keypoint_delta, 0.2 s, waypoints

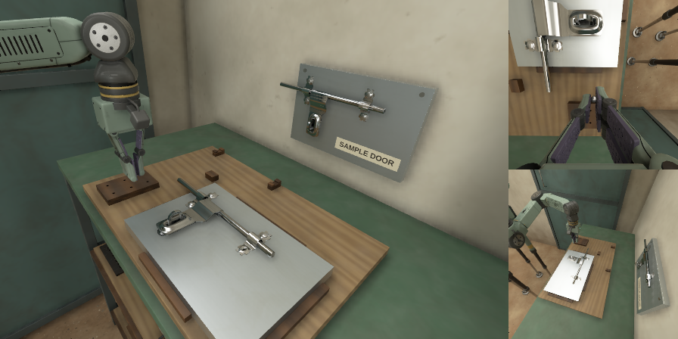R -232 287 488, 0 100 1, -72 0 -69, 7. Camera 406, 3 49 87, 100 -6 0

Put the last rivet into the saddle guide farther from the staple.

R553497470497500494507500504
